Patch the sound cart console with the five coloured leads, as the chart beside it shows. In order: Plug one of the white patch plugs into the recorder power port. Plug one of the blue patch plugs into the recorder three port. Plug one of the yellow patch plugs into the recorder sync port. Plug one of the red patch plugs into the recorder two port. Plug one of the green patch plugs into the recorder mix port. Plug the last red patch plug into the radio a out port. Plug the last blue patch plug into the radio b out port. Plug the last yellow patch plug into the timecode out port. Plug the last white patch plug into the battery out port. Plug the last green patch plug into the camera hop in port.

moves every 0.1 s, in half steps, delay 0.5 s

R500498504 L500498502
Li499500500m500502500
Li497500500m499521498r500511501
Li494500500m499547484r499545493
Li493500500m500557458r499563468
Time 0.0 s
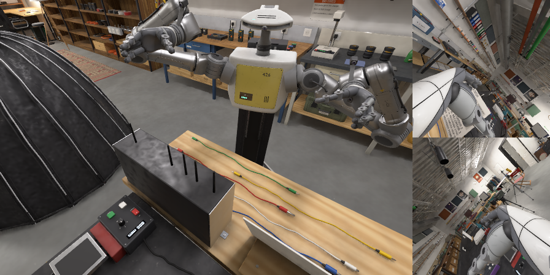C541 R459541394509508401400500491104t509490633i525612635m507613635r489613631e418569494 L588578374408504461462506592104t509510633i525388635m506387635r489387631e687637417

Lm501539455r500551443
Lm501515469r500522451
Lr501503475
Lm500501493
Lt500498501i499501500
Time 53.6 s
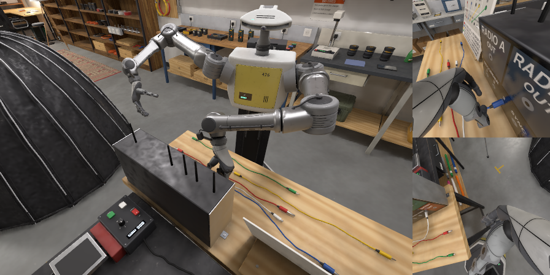C541 R419642492581547465443577470104t509490633i525612635m507613635r489613631e445576584 L503661379456589486432477569013t516470622i518429623m507453580r489457571e587588382

L537492514494536498500
L535492514494538500500
L537492516494538500500
L537492516494538500500
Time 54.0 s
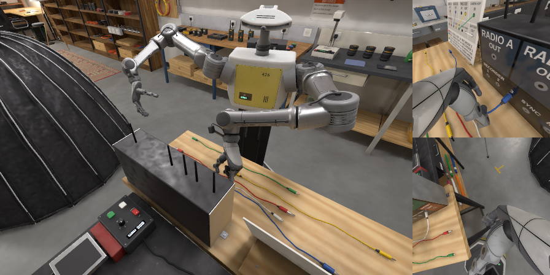C541 R419641492581547465443577470104t509490633i525612635m507613635r489613631e445576584 L510660382454588494453481586013t516470622i518429623m507453580r489457571e598584379

L535494514494538500500
L533500514494538500500
L533506514494538500500
L531512513494538500500
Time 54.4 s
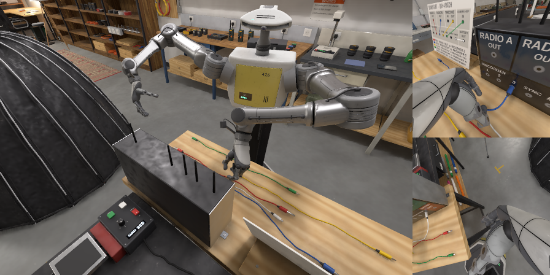C541 R418642492581547465443577470104t509490633i525612635m507613635r489613631e445576584 L516659385454589502478486596013t516470622i518429623m507453580r489457571e610581378

L529516513494538500500
L529520513494538500500
L532520511494538500500e544498508
L532518511494538500500
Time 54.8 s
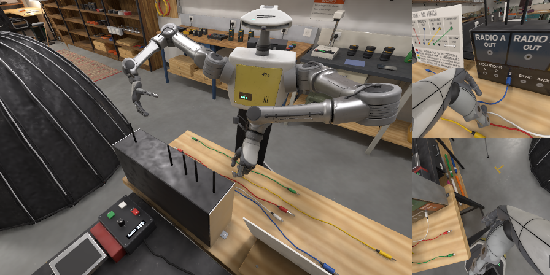C541 R419641492581547465443577470104t509490633i525612635m507613635r489613631e445576584 L523658388456589510504491599013t516470622i518429623m507453580r489457571e622579379

L530518511494536500500
L526518511494534500500
L524516509496528500500
L518510507498520500500
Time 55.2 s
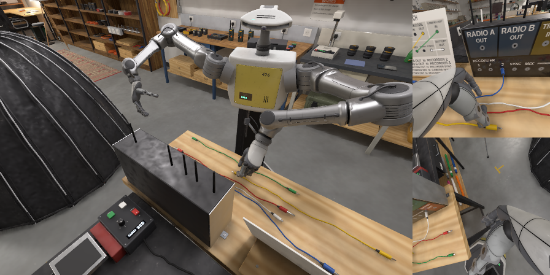C541 R419642492581547465443577470104t509490633i525612635m507613635r489613631e445576584 L529662391461590517531495595013t516470622i518429623m507453580r489457571e632579380

L512506505498512500500
L506502504498506500500
L504500502500504500500
hold
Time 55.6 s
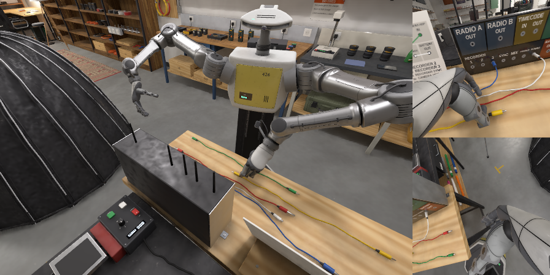C541 R419641492581547465443577470104t509490633i525612635m507613635r489613631e445575584 L535666394466591522554499584013t516470622i518429623m507453580r489457571e639579381

hold
hold
L498504504
L492510508
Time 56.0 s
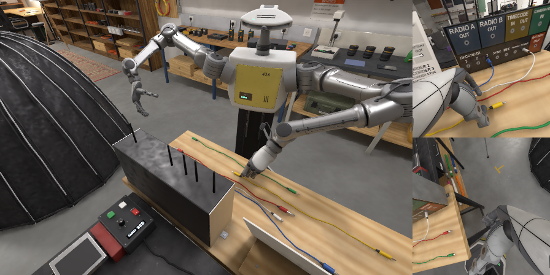C541 R418642492581547465443577470104t509490633i525612635m507613635r489613631e445575584 L537668395468592524561500579013t516470622i518429623m507453580r489457571e641578382

L485522513
L481530515
L481534515
L483536513500502502500
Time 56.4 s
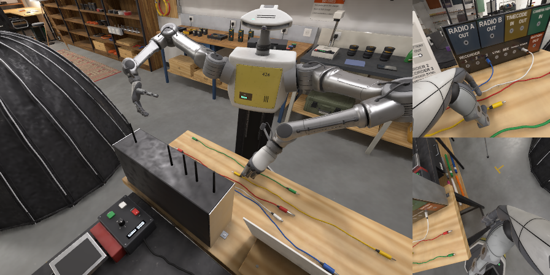C541 R419641492581547465443577470104t509490633i525612635m507613635r489613631e445575584 L536668395469592524561500579013t516470622i518429623m507453580r489457571e640578382

L490532510
L496526506
L500518504e486514497
L502512502e492504498
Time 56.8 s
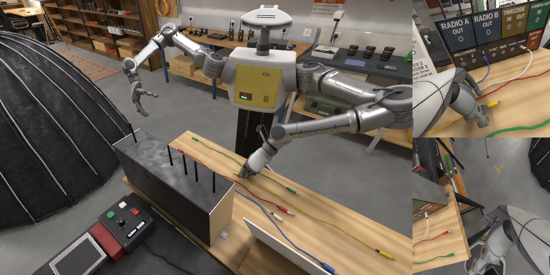C541 R418642492581547465443577470104t509490633i525612635m507613635r489613631e445575584 L532674397469592524561500579013t516470622i518429623m507453580r489457571e635585379

L502506500e492504500
L502504500e496508500
hold
hold
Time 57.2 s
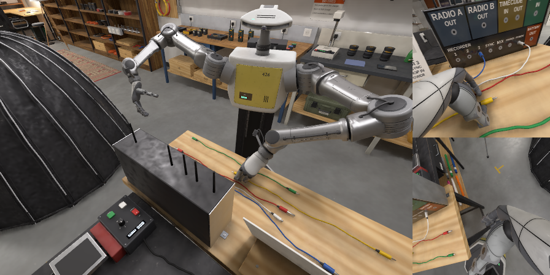C541 R419641492581547465443577470104t509490633i525612635m507613635r489613631e445576584 L531680398468592525562500578013t516470622i518429623m507453580r489457571e633591378

hold
L502500502t500497500i500503500
Lt501496500i501504500
Lt501496500i501504500
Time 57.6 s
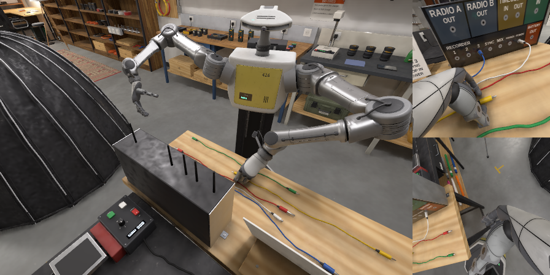C541 R419641492581547465443577470104t509490633i525612635m507613635r489613631e445576584 L530681398468592525562500579013t516470622i518429623m507453580r489457571e632591378

Lt500496500i500504500
L502498502t501496501i500504501
Li500504501
Lt501496500i501505500
L502500502t501495500i501506500
Lt500499499i500501499
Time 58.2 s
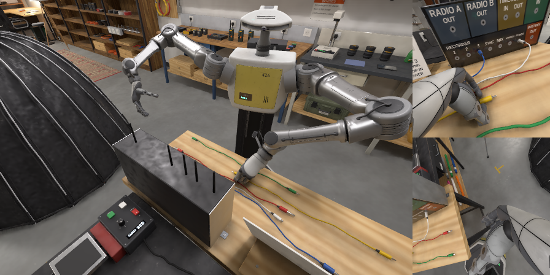C541 R419642492581547465443577470104t509490633i525612635m507613635r489613631e445576584 L530681398468592525562500579007t517466622i519433623m507453580r489457571e632591378

L502498502t501493498i501506497m500500499r500500499
L502492502t501487495i502512493m500500496r500500497
L502480502t502483493i503516491
L500462500500498500500t502485494m500500497r500500497
